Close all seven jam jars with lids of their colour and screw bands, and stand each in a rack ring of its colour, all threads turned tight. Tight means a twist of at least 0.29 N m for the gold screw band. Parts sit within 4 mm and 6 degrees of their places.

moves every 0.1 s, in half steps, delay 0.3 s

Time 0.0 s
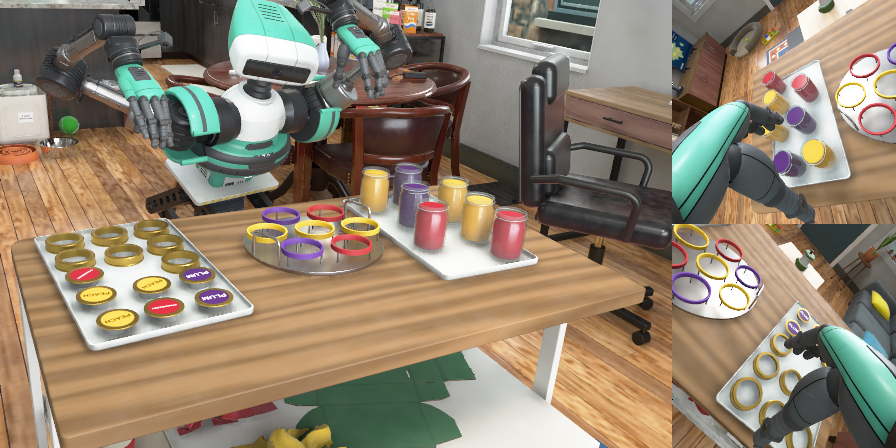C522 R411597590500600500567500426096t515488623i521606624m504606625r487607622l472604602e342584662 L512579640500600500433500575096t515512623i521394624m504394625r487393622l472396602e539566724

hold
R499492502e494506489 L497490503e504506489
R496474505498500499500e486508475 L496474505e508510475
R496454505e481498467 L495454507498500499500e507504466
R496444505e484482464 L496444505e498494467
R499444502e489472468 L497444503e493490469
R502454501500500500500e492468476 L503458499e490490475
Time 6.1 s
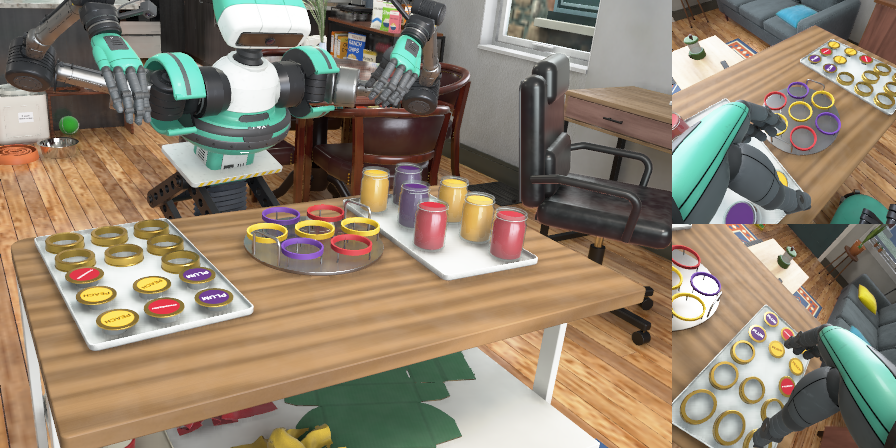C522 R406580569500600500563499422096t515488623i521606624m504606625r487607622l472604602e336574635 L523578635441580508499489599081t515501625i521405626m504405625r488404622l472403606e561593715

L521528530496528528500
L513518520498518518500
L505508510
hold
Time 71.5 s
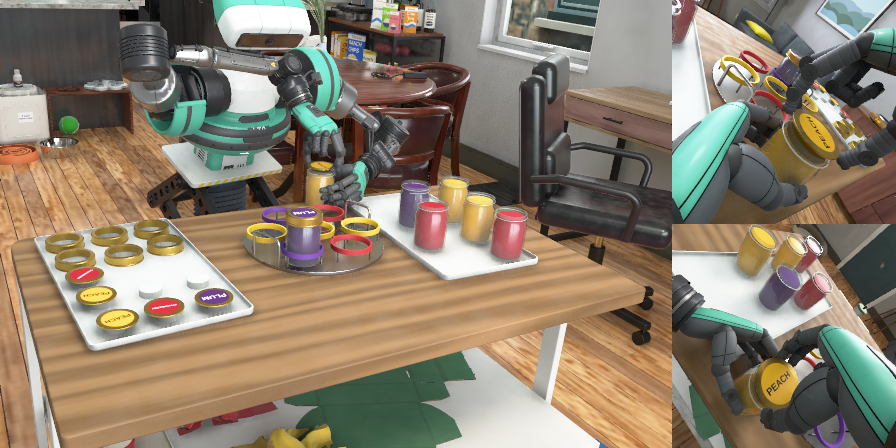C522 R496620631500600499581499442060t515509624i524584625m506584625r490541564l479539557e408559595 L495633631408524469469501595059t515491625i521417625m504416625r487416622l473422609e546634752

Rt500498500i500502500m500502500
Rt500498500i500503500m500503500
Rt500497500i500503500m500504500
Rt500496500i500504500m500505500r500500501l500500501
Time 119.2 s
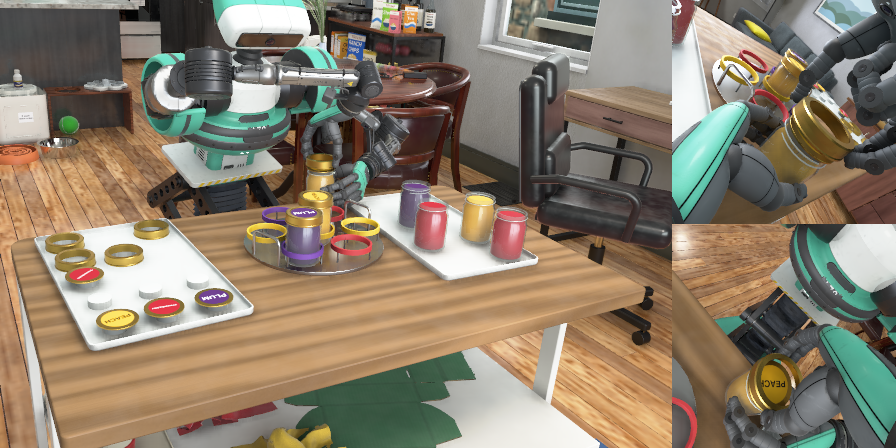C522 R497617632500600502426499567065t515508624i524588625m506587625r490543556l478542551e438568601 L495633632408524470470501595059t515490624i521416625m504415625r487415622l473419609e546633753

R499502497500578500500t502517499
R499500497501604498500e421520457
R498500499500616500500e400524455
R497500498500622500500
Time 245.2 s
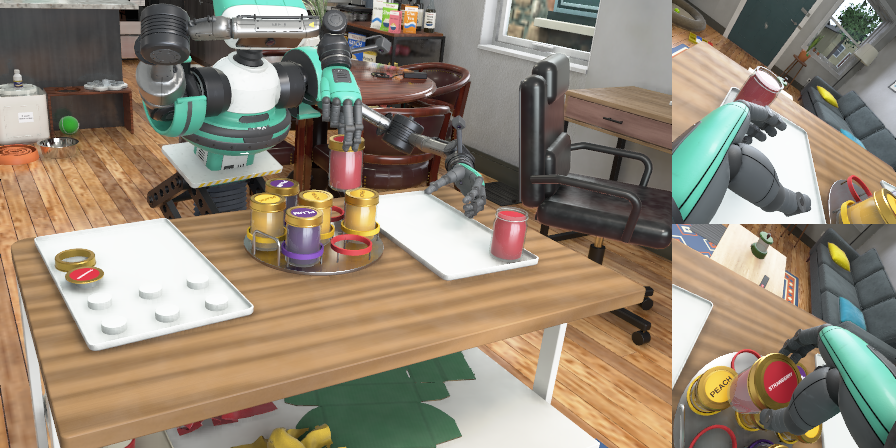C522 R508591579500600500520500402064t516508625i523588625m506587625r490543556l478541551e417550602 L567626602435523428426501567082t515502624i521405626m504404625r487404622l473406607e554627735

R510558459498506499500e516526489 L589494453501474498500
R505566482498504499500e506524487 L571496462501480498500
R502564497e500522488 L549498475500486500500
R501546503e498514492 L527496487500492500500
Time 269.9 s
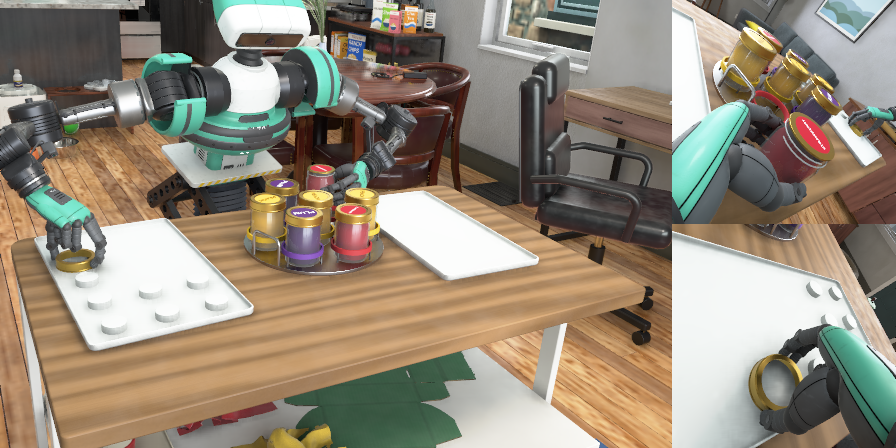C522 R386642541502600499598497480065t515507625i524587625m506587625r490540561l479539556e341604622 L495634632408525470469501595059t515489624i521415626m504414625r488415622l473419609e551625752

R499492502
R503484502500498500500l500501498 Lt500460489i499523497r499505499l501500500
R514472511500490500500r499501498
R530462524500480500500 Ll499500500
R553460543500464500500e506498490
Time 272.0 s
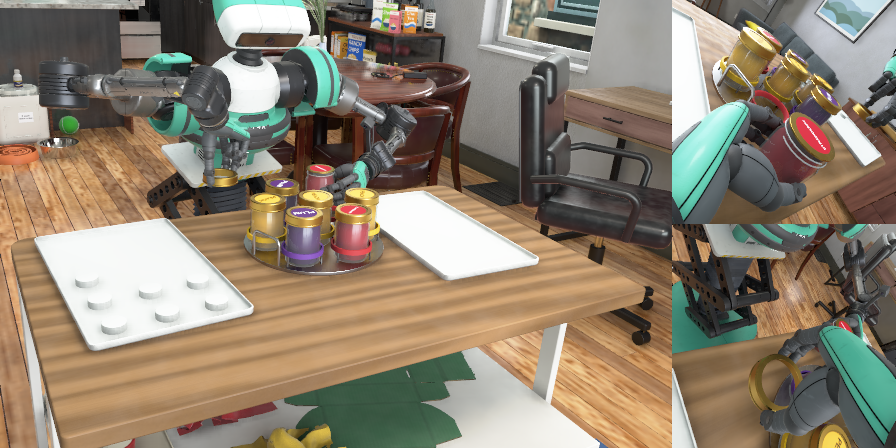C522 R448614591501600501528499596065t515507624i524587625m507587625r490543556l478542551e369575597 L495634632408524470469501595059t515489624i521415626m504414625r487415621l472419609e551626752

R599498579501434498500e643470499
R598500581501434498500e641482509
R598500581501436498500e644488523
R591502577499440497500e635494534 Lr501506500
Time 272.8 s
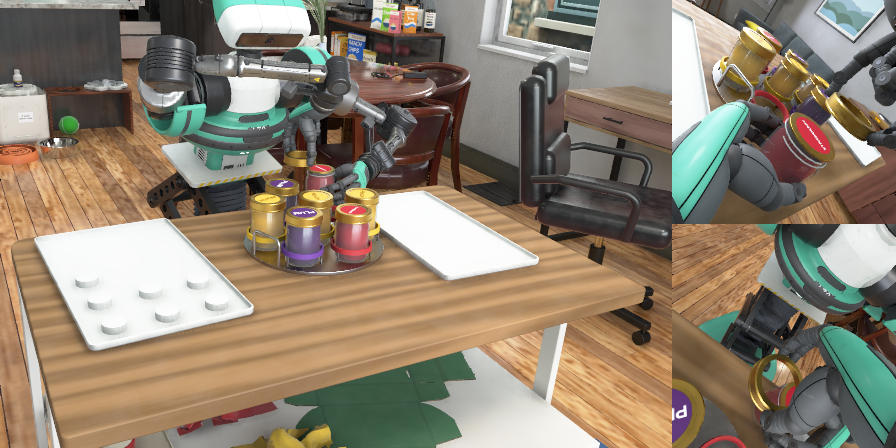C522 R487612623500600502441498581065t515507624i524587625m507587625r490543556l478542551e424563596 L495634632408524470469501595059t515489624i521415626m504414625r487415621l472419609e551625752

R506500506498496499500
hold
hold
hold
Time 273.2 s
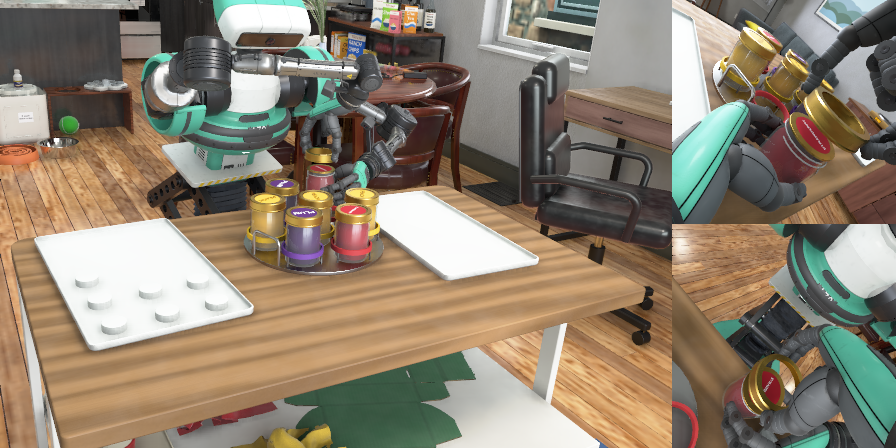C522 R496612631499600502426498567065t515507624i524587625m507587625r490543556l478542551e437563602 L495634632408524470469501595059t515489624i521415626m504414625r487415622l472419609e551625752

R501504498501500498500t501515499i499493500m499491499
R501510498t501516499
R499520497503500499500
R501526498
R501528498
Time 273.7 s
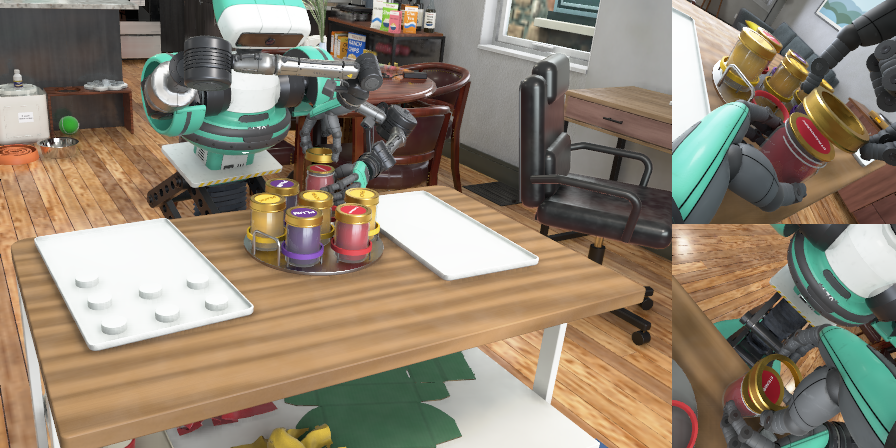C522 R496612631500600502425499566065t515507624i524587625m507587625r490543556l478542551e437563602 L495634632408524470469501595059t515489624i521415626m504414625r487415622l472419609e551625752

R501524498
R500518500501504498500
R500512500501514498500e489498495
R500506500500546500500e466494486
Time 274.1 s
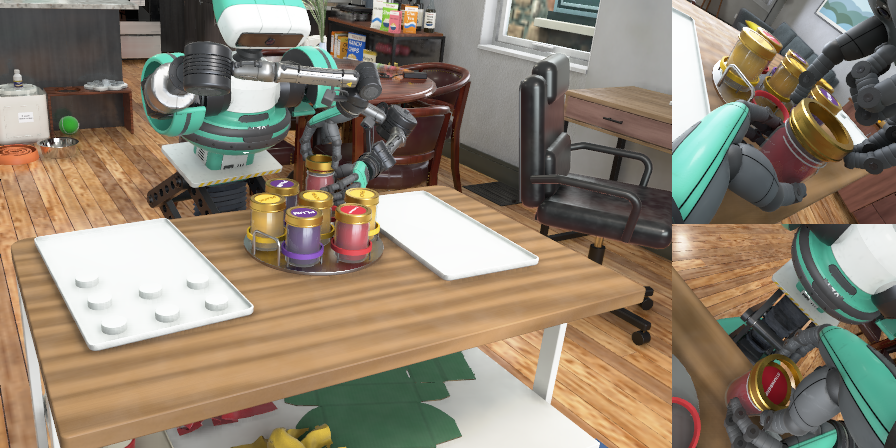C522 R496617630500600503425498566065t515507624i524587625m506587625r490543556l478542551e437566601 L495634632408524470469501595059t515489624i521415626m504414625r487415622l472419609e551625752

R500502500500578500500
R497502501500604500500e419534453
R497500501500616500500e400548448
R498502499500620500500
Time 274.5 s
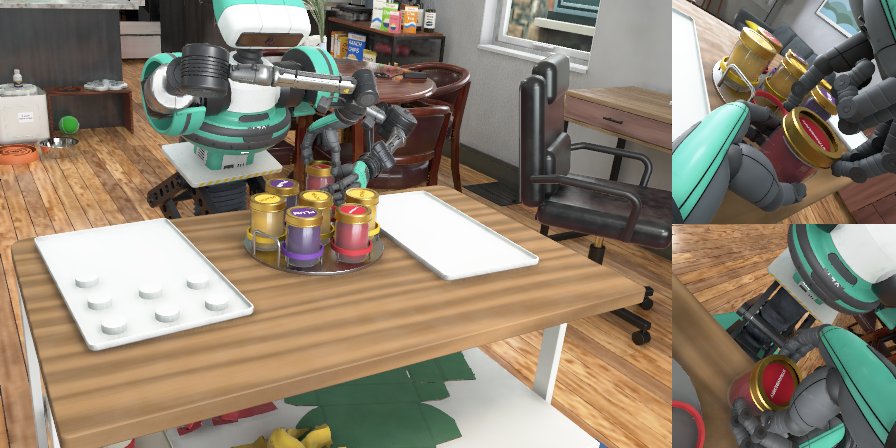C522 R496620631501600503434498576065t514507624i524587625m506587625r490543556l478542551e435566600 L495634632408524470469501595059t515489624i521415626m504414625r487415622l472419609e551625752

R498500499500620500500e389492481
R498502499498622499500
R498500499499620497500e400448515
R498500499499612497500
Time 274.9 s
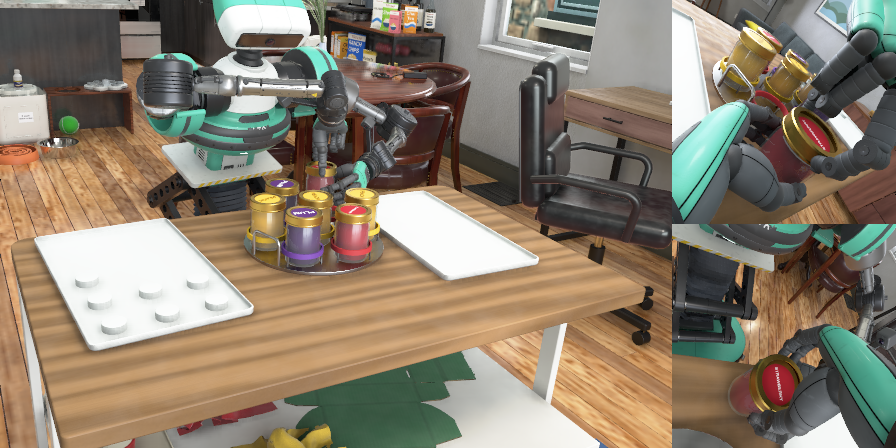C522 R496620630502600501504499600065t514507624i524587625m506587625r490543556l478542551e417572591 L495634632408525470469501595059t515489624i521415626m504414625r487415622l472419609e551625752

R500500500501604498500
R501500498500594500500e470408554
R501500498498586499500
R499500497498580499500t499515499i499492500m500491499e505398577
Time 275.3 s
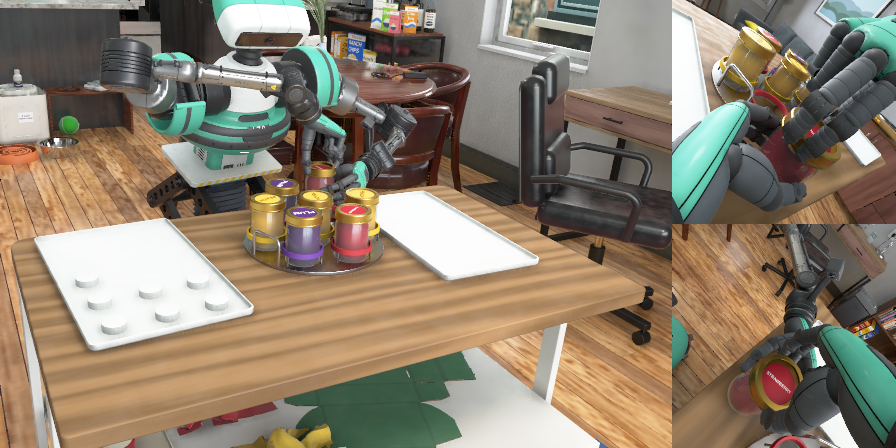C522 R496621631502600499576499565065t515507624i524588625m506588625r490543556l478542551e398563593 L495634632408524470469501595059t515489624i522415626m504414625r487415622l472419609e551626752

R499500497500580500500e517426563
R499500497500582500500e529456540
R501500498499586502500e541480517
R501500498499596502500t498515499e563498502
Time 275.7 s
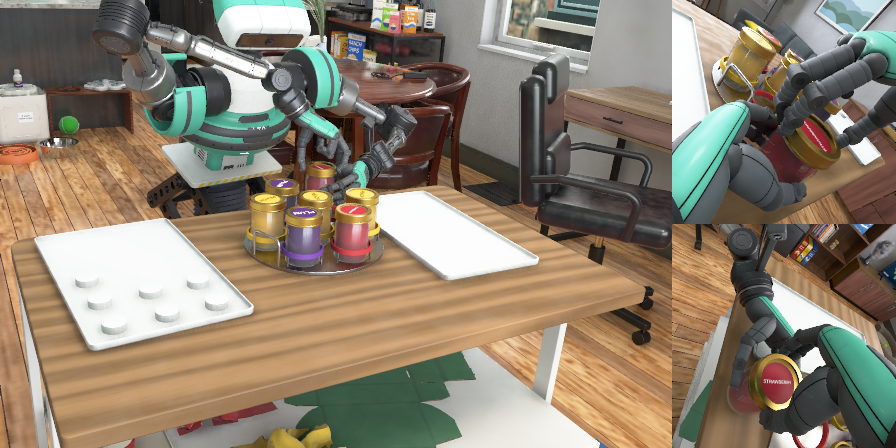C522 R496621631502600498599498510065t516507624i524588625m506588625r490543556l478542551e395544605 L495634632408524470469501595059t515489624i521415626m504414625r487415622l472419609e551626752

R503502499500608500500t497515499m500491499e588512492 L502504501
R503500499498618499500e608528486
R503500499500620500500e619534493
R500500500500608500500
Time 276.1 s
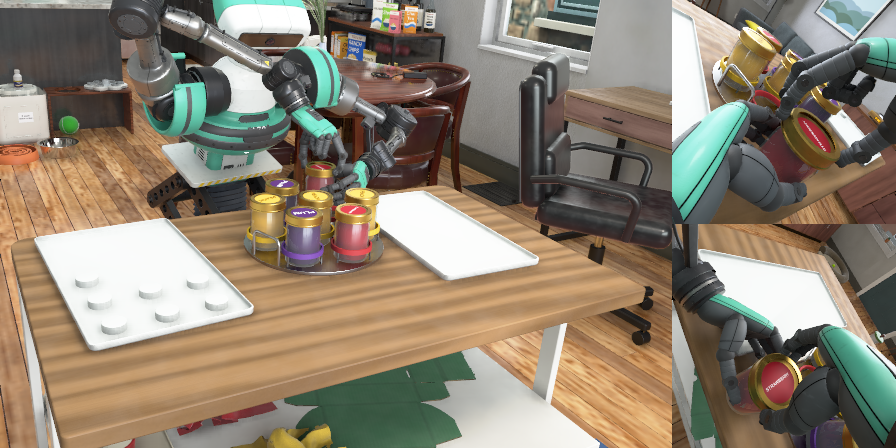C522 R496621631500600498588499452065t516507624i524588625m507587625r490543556l478542551e403539610 L495634632408524470469501595059t516489624i521415626m504414625r487415622l472419609e551626752

R500500500500590500500t500516500i499495500m500493499
R497500501500560500500t500508500i500498500m500497499e550512515
R498502499500528500500t501500500i500501500m500501500
R498502496501508498500t501499500
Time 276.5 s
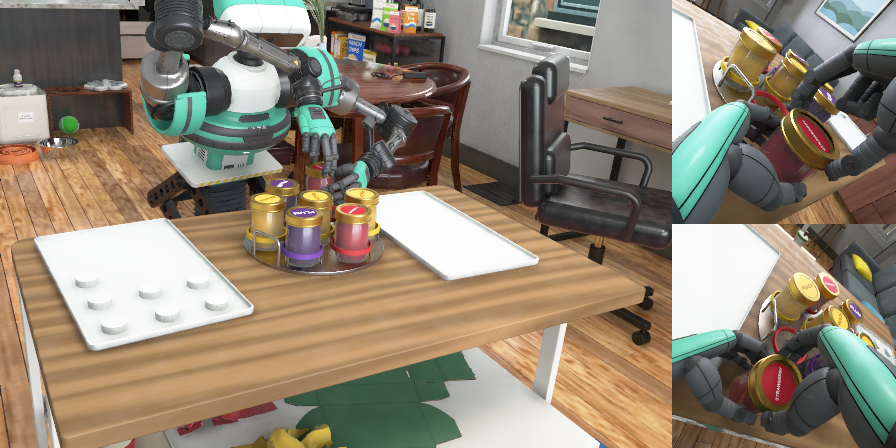C522 R496621631499600499528499404065t514506624i524586626m507587625r490543556l478542551e424544610 L496633632408525470469501595059t515489624i521415626m504414625r487415622l472419609e551625752

Rt500499500i500502500m500502500
R498502499500486500500t500499500i500503500m500503500
R500502500499466502500t500498500i500504500m500504500 Lt499460489l501500500
R500502500502436501500t500496500i500505500m500505500r500499502l500499501
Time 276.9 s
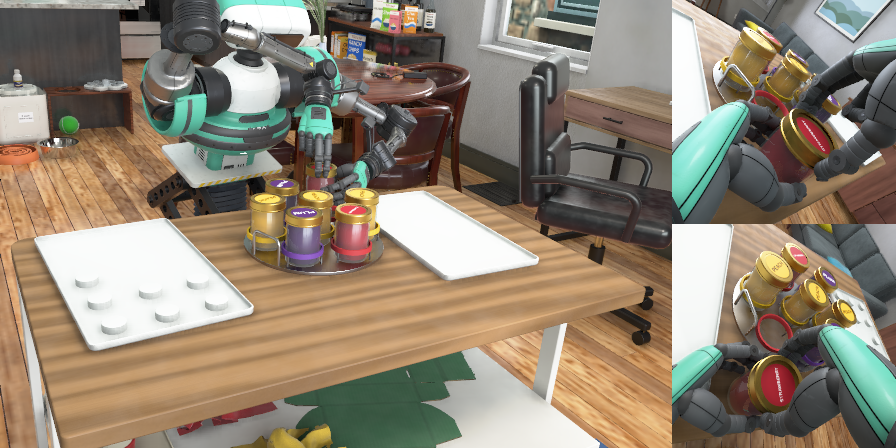C522 R496621631500600499501499400068t514503624i524587626m507587625r490543556l478542551e430545612 L495634632408525470469501595059t515489624i521415626m504414625r487415622l473419609e551625752

R500500500502408501500t501497500m499504500r500498506l501498505e420518451
R498500499502390501500t501499500r500498505l500498504
R497500501500384500500i499501500r500499507l501498506e391546445
R499500502501384498500r500499505
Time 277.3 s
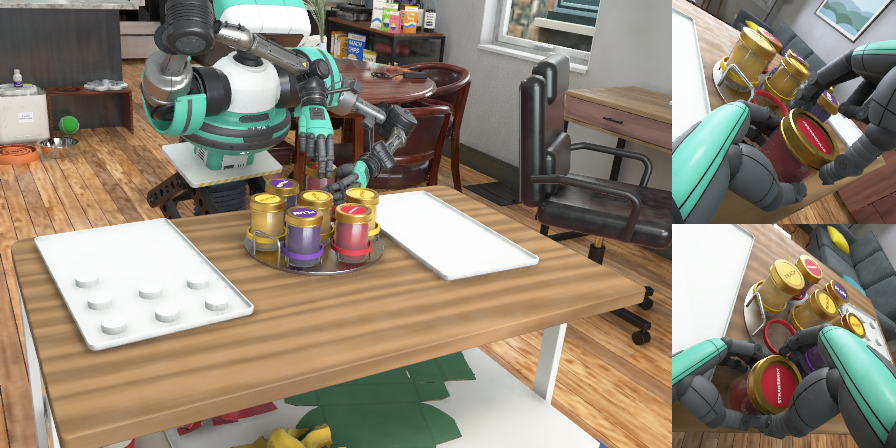C522 R496622630500600499523499403076t514500624i524591626m507591625r490543556l478542551e425546608 L495634632408524470469501595059t515489624i521415626m504414625r487415622l473419609e551625752

R501500503501386498500r500499504l501500504e407562460
R500498500501390498500r500500502l500500502
R501498498501398498500r500500501
R501500498503404499500
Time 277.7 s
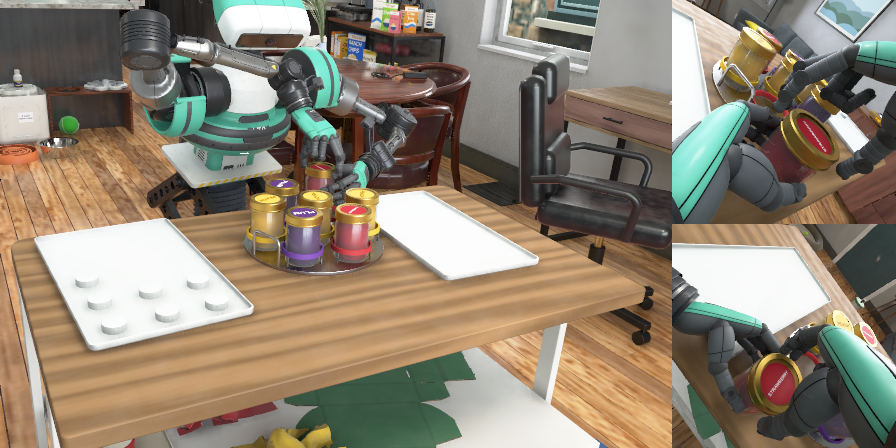C522 R496622630500600499585499447079t515499624i524594626m506594625r490541564l479539557e406555598 L495634632408524470469501595059t515489624i521415626m504414625r487415622l474419609e551626752

R503498499503406499500
R503498499503404499500
R503500499502398501500
R500500500502390501500
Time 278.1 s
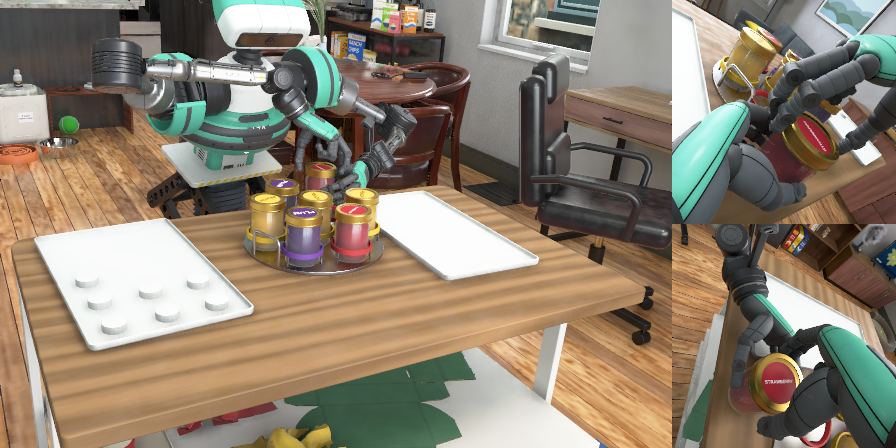C522 R496622630501600499599499516079t515499624i523594626m506594625r490540566l478539559e395567592 L495634632408524470469501595059t515489624i521415626m504414625r487415622l474419609e551625752

R502500501501384498500e583542493
R501500503501382498500
R502500504500382500500e606518513
R503500502500382500500
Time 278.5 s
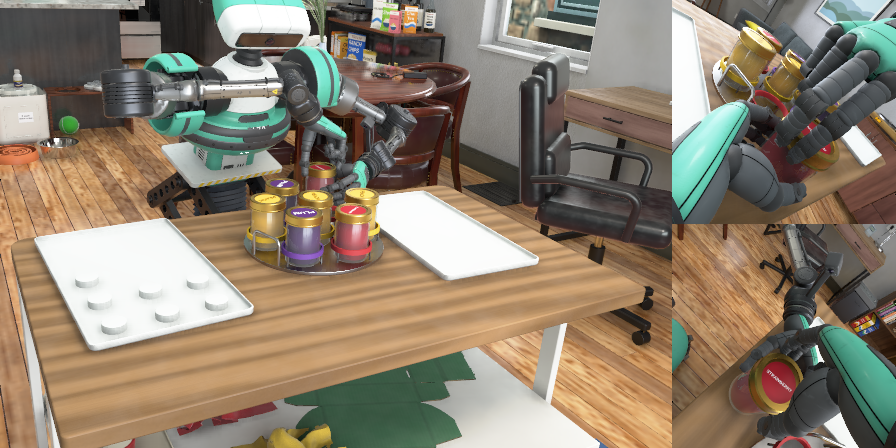C522 R496621630500600500565500576079t515499624i523594626m506594625r490540566l478539559e403578588 L495634632408524470469501595059t515489624i521415626m504414625r487415622l474419609e551625752

R502500501500384500500e608504531
R500500500499384502500t500502500m500499500
R500500500497402501500t500508500i500495500m500494500e579494536
R502500501497432501500t500513500i500489500m500488500e551486528
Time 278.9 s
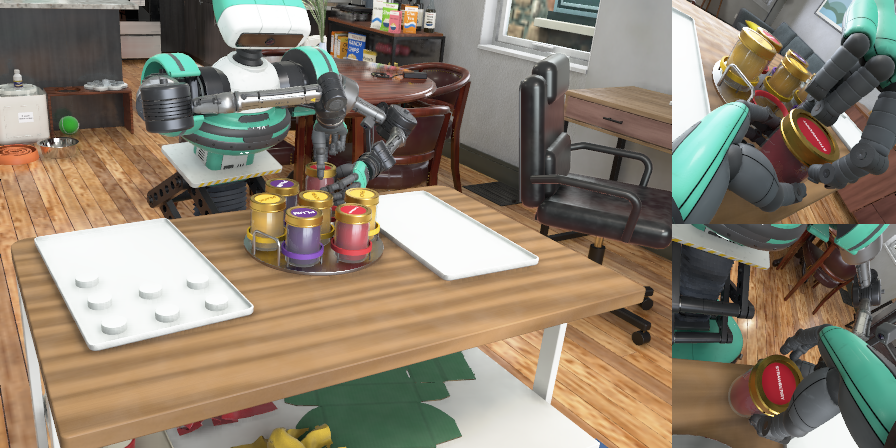C522 R496621631502600502488498599079t515499624i523594626m506594625r490540566l478539559e422584590 L495634632408524470469501595059t515489624i521415626m504414625r487415622l474419609e551625752

R501500498497464501500t500512500i500489500m500488500
R500500500t500503500i500502500m500501500
Rt499509500i500501500m500500499r500500499l501500499
Rt499516500i500498500m500497499r500500497l501500497
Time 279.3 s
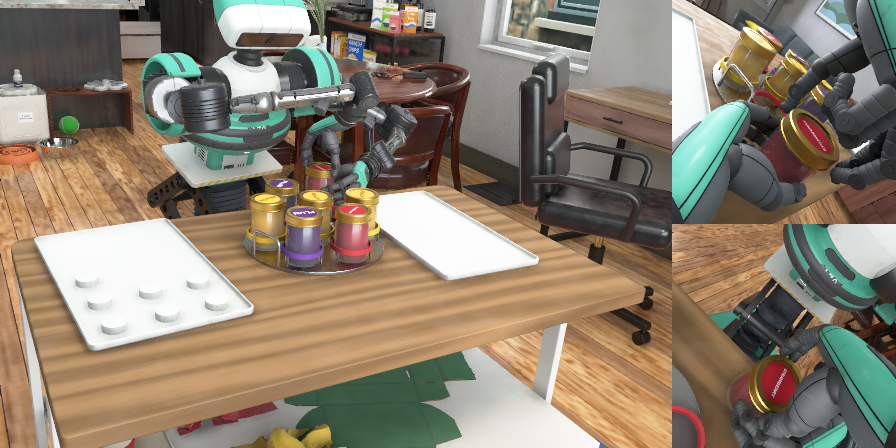C522 R496621631500600503429498571068t515505624i523589626m506588625r490540566l478539559e438583596 L495634632408524470469501595059t515489624i521415626m504414625r487415622l474419609e551625752

Rt500518499i500494500m500494499
Rt500519499i500493500m500492499r500500497
Rm500491499r500500497l501500498
R499500502500506500500t501522498i499491500m500489499l501501498
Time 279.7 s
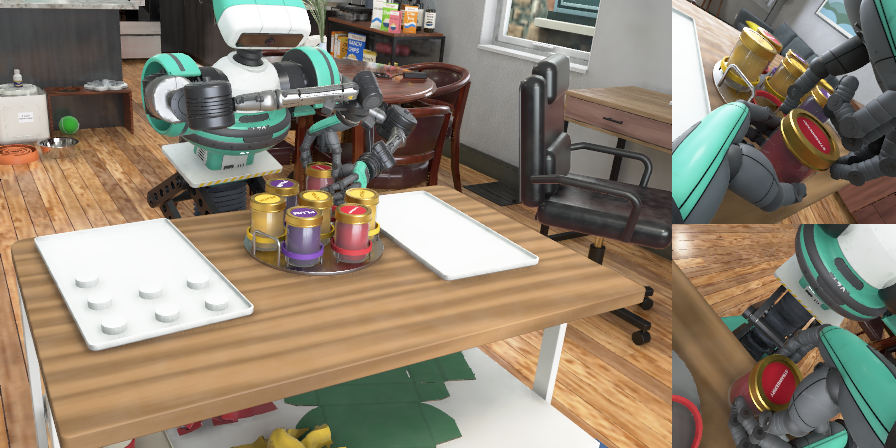C522 R496621631500600503425498567066t516506624i524588626m506588625r490540565l479539558e439582597 L495634632408524470469501595059t515489624i521415626m504414625r487415622l474419609e551625752

R499500502500526500500t501525498i499490500m500488499r500500497l500501498e482494491
R500500500500552500500t501526497r500500497l500500498
R500500500500586500500l500500498
R500502500500610500500r500501498l500501498e409498464
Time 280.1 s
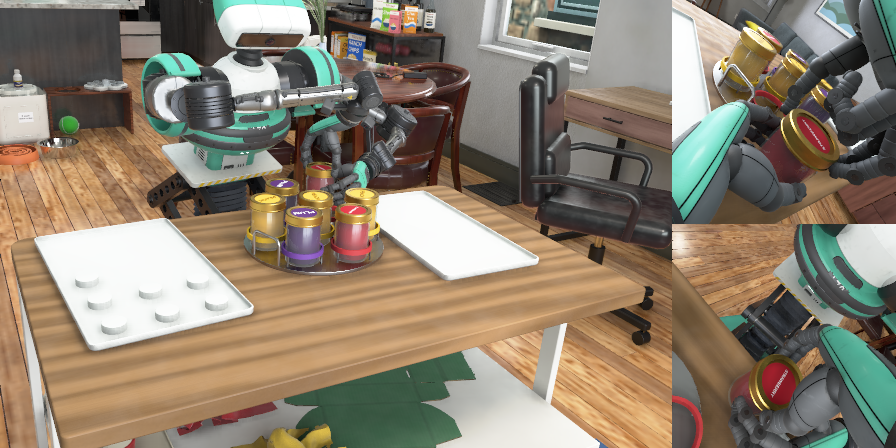C522 R496621631500600502427498569064t516507624i524587626m506587625r490540561l479540555e439582597 L495634632408524470469501595059t515489624i522415626m504414625r487415622l474419609e551625752

R500502500500622500500
R500502500500624500500e386484475
R500502500501624498500r499501499l500501499
R500502500501622498500e395466497
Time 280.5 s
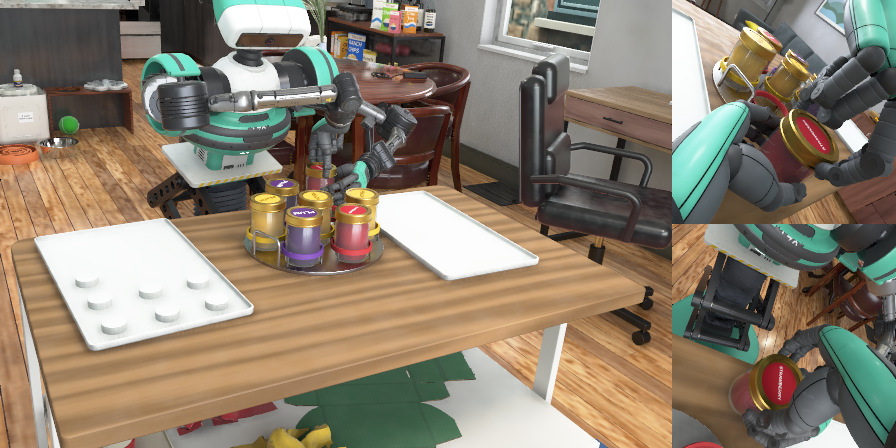C522 R496621630501600502481499598064t516507624i524587626m506587625r491540558l479540552e427582592 L495634632408524470469501595059t515489624i522415626m504414625r487415622l474419609e551625752

R500502500501616498500
R502500501500608500500r500501499
R503500502500602500500
R503500502500596500500e475434524
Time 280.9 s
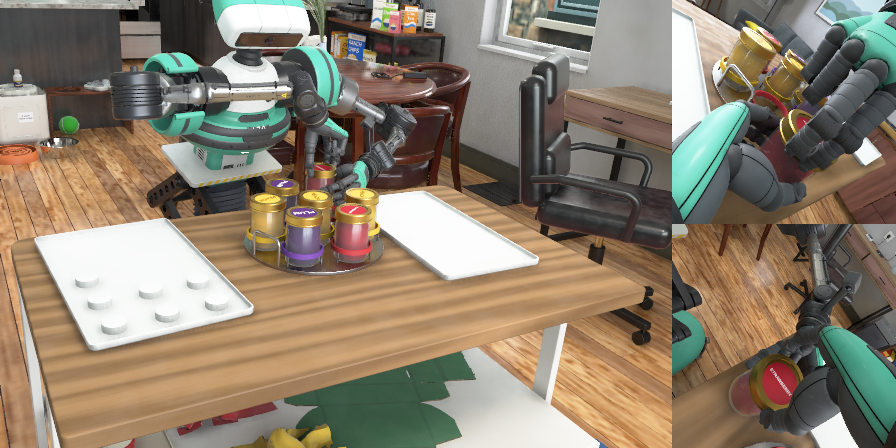C522 R496622630501600501562499579064t516508624i524587626m506587625r490541557l478542551e405578588 L495634632408524470469501595059t515489624i521415626m504414625r487415622l474419609e551625752

R502500501500594500500
R502502501500594500500
R503502499498596499500e539464513
R503502499500598500500e562480506
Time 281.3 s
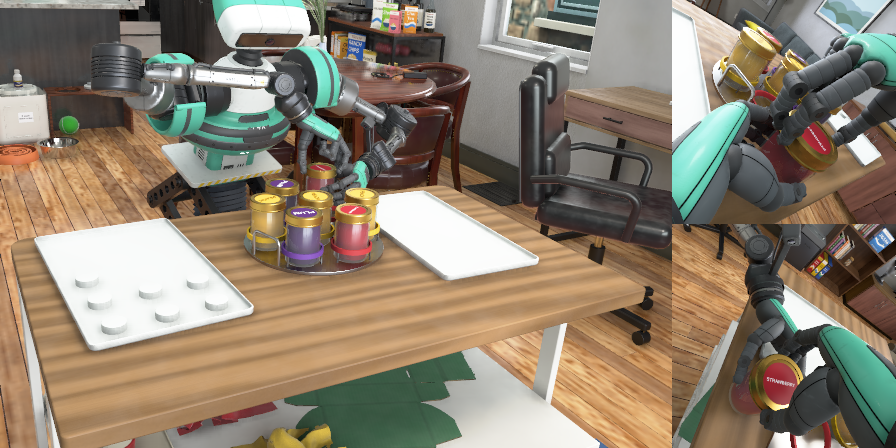C522 R496622631502600500598499521064t515508624i524587626m506587625r490542556l478542551e395567592 L495634632408524470469501595059t515489624i521415626m504414625r487415622l474419609e551626752

R503502499500604500500
R503500499500596500500t503525497i498489499r500501499
R503500499497574501500
R501500498499550502500
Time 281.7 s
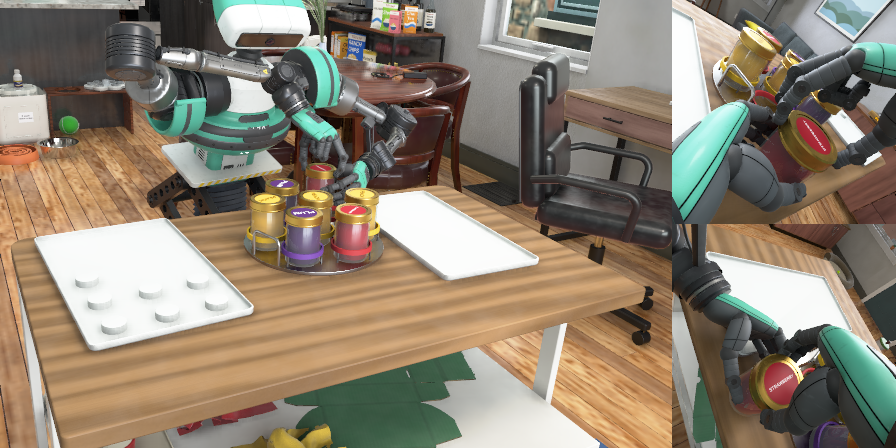C522 R496622631501600499590499456064t515508624i524587626m506587625r490542556l478542551e401559595 L495634632408525470469501595059t515489624i521415626m504414625r487415622l474419609e551625752

R501500498500534500500
R501500498500526500500
R501500498500522500500e522490514
R501500498500522500500
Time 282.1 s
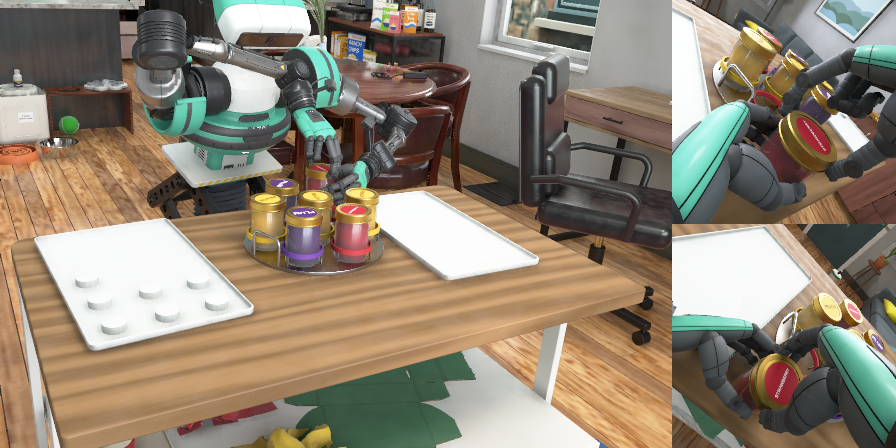C522 R496622631500600498560499420064t517508624i523587625m506587625r490543556l478542551e416553600 L495634632408524470469501595059t515489624i521415626m504414625r487415622l474419609e551625752

R501500498500522500500
R500500500500524500500
R500500500500524500500
R500500500499522502500
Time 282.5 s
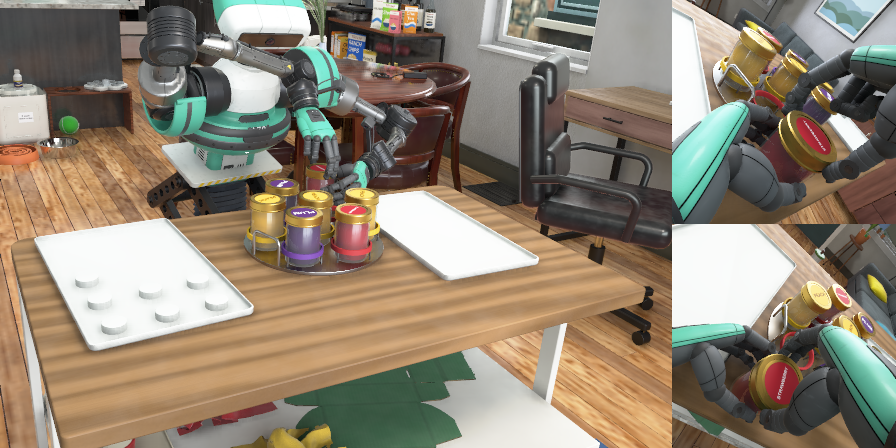C522 R496622631500600499547499412064t515507624i524587625m506587625r490543556l478542551e420551602 L495634632408524470469501595059t515489624i521415626m504414625r487415622l474419609e551625752

R499500497499516502500
R500500500500498500500t508525497i498490500m499487498 L500498500500500500500
hold
hold
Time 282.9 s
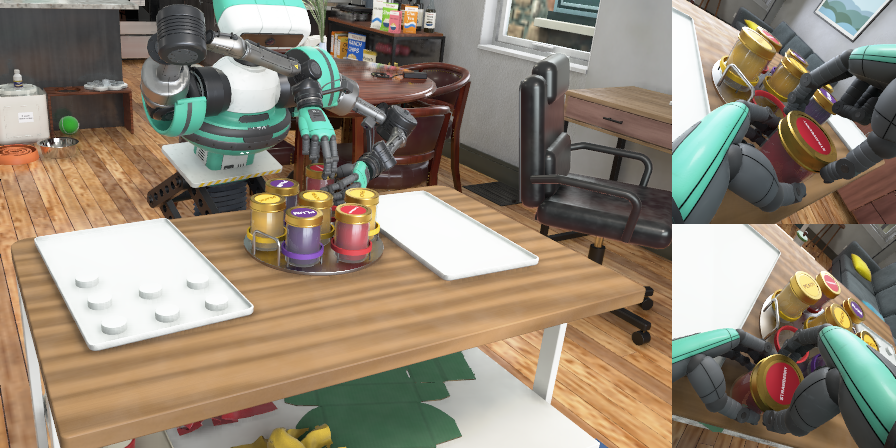C522 R497622631500600498534499406064t512508624i524586625m507588625r490543556l478542551e424550604 L495634632408524470470501595059t515489624i522415626m504414625r487415622l474419609e551626752

hold
Rt508525497m499487498
L500498500500500500500
L500498500
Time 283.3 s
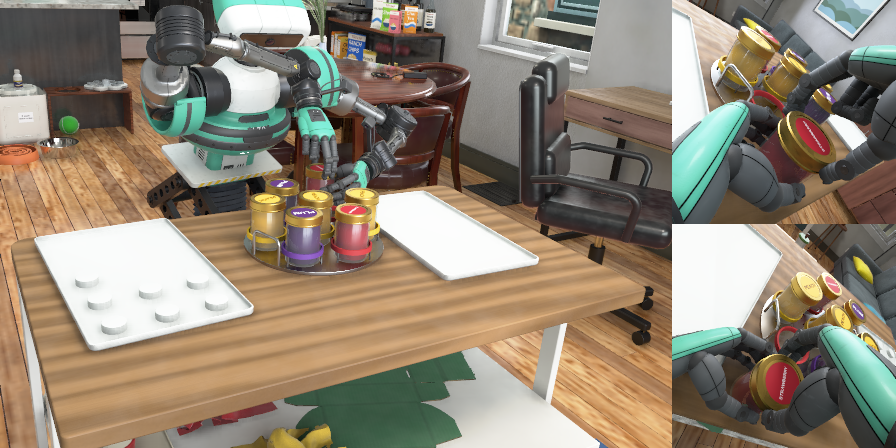C522 R496622631500600498536499407064t514508624i524587625m507587625r490543556l478542551e424550604 L495633632407525471470501596059t514489624i521415626m504414625r487415622l474419609e551626751

R500500500
Lt503460489m500515498r500506499l499500500
Lt503462491i499522498m500514498
Lt501481498i500510500m500507500r500503500
Lt500501500i501500500m501500500r501500500l501500500
Rt508525497i498489500 Li500499500m500499500r500499500l501499500
Lt500501500i500499500m500499500r500498500l501498500
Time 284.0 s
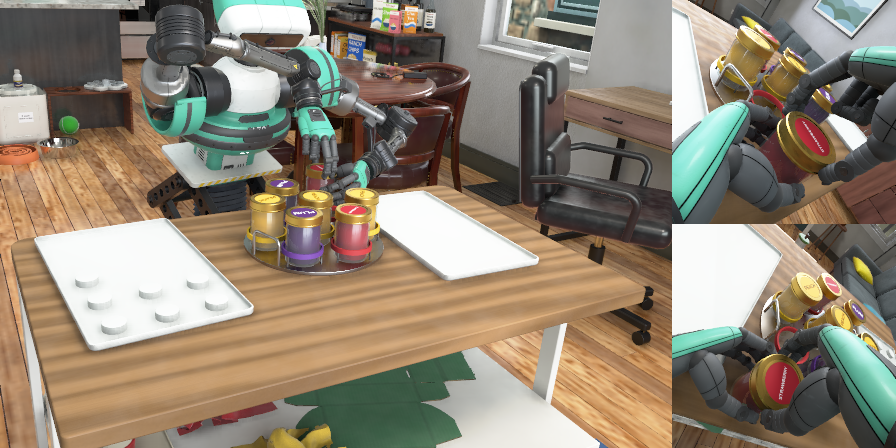C522 R496622631500600498537498407064t515508624i524587625m506587625r490543556l478542551e424550604 L495633632407525472471500596059t513489624i521415626m504414626r487414621l473419609e551626751

Lt500501500i500498500m500498500r500498500l500497500
Rt501525497 Lt500502500i500497500m500497500r500497500l500497500
Lt501511500i500491500m500492500r500492500l500493500
Rt499524497 Lt502508500i500493500m500494500r500494500
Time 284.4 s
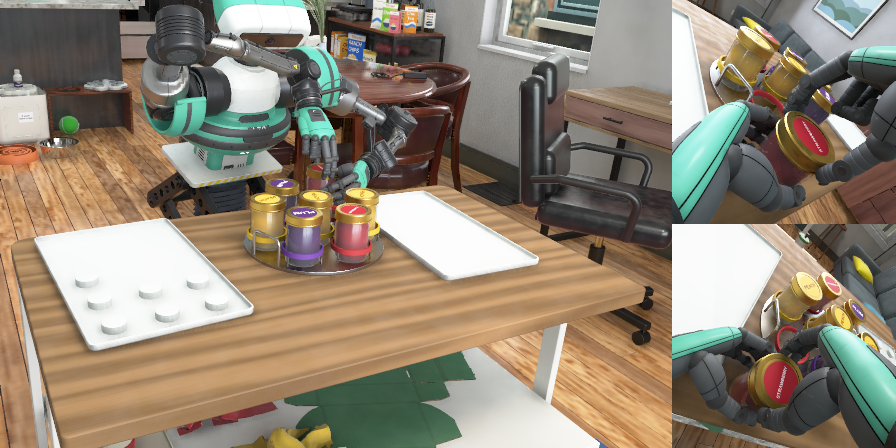C522 R496622631500600498536499407064t520508624i523587626m506587625r490543556l478542551e424550604 L495633632407525472471501596064t513492624i521413626m504412626r487413622l474418609e551626751

Lt502504500i500497499m500498499r500498500
Rt498524497 Lt501499500i500502499m500502499r501502500l499497499
Lt501498500i500503499m500503499
Lt501500500i500501500m500501500r501500500l499495498
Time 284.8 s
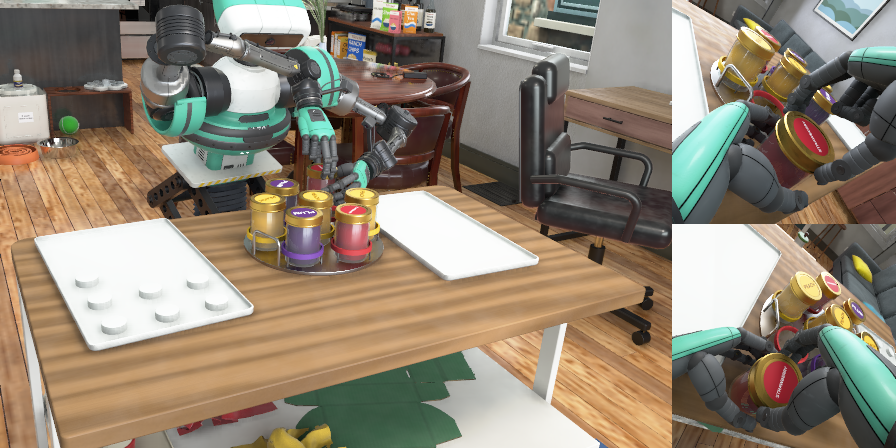C522 R496622631500600499536499407064t520508624i523587626m505587625r490543556l478542551e424550604 L495633632407525471471501596079t514500624i521405626m504406626r487406622l474410609e551626751

R499494502 L503500502t500503500i500497500m500497500r500496500l499495498
R499488502t499524497 L508498505500498500500
R500472500 L521490508
R501456498 L532482513
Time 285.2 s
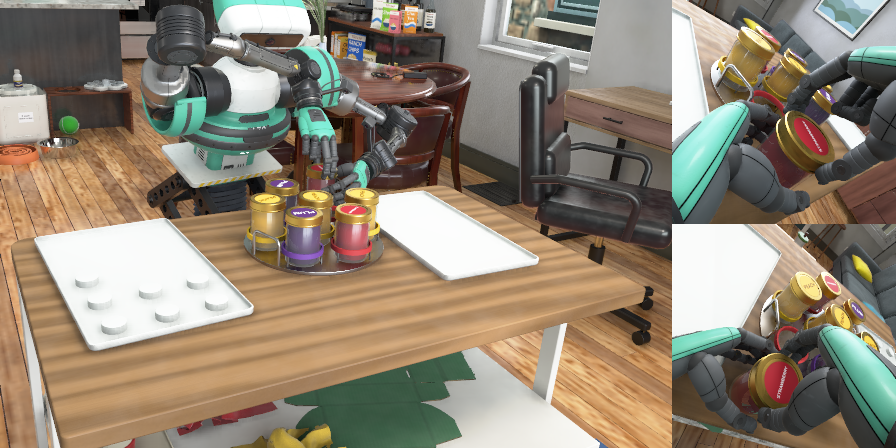C522 R496622631500600498536499407064t518508624i523587626m505587625r490543556l478542551e424550604 L495633632407525471470501596076t515499624i521408625m504408625r488407622l473407608e551626751

R502440494500502500500t498524497 L543474511
R502426485500504500500 L552466507
R503422469500506500500 L559458497
R505426451500508500500e468486501 L562454488
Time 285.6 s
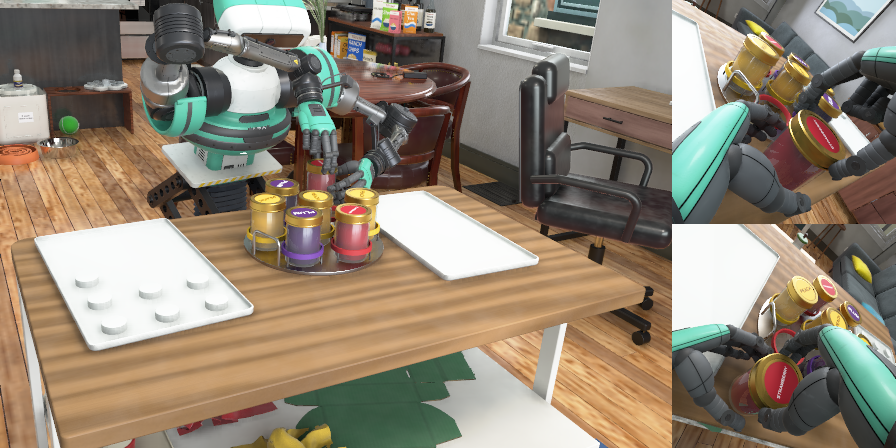C522 R497618631500600499536499407064t518508624i523587626m505587625r490543556l478542551e422549604 L499632633408525470470501595082t515502624i522405625m504405625r488404622l472404606e551624754

R507444433500510500500e471494498 L552458486
R508464417498512499500e475504491 L536468488
R508496413498512499500e483518482 L520484491
R509516415498510499500e489522481
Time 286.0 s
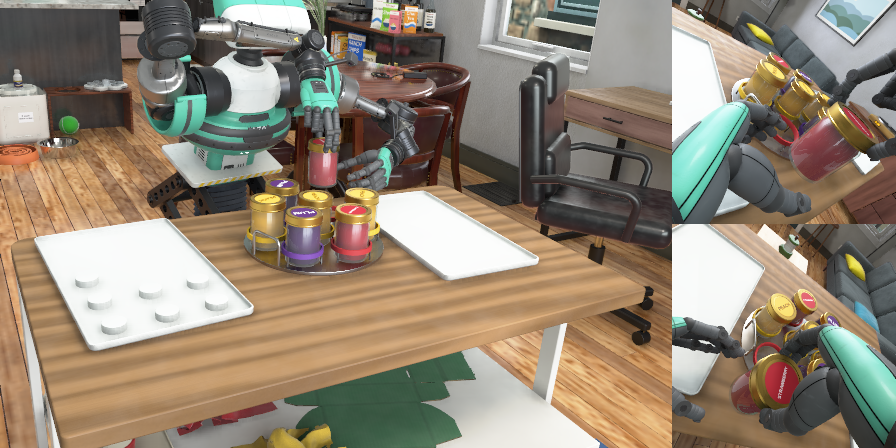C522 R497604625500600499532499405064t516508624i523587626m505587625r490543556l478542551e417547605 L511624633408525470470501595082t515502624i521405625m504405625r488404622l472404606e552621754

R507536433500508500500e495522482
R503542454498506499500 L499500502
R502536478
R500524493
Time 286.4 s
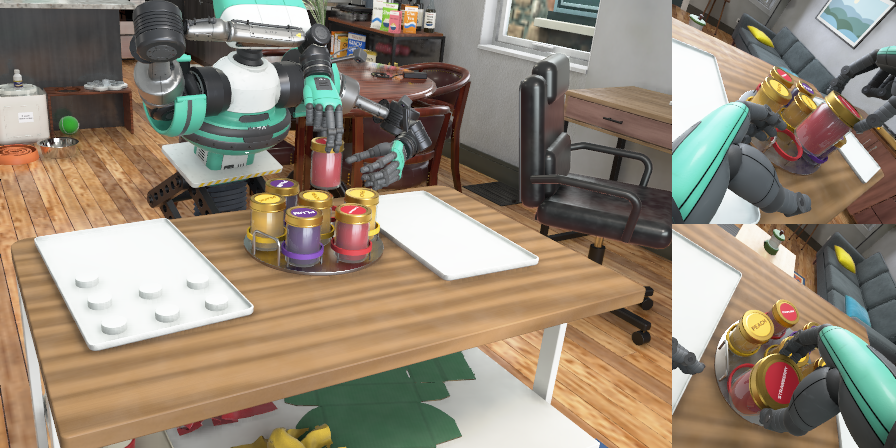C522 R499602608500600499525499403064t516508624i523587626m505587625r490543556l478542551e413549602 L516620631408525471470501595082t515502624i522405625m504405625r488404622l472404606e553621752

R500510500
Rt499524497i500489499m501487498
hold
R499496502
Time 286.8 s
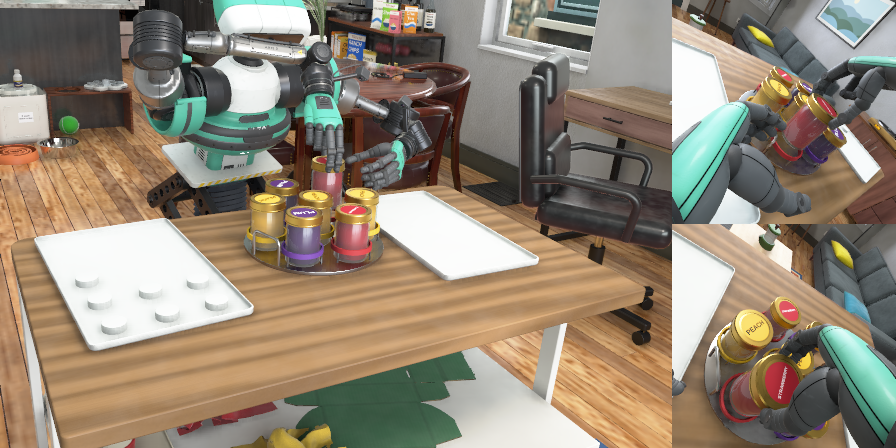C522 R500609602500600498522498403064t516508624i523587626m505587625r490543556l478542551e414553599 L516620631408525471470501595082t515502624i522405625m504405625r488404622l472404606e553621752

hold
hold
hold
hold
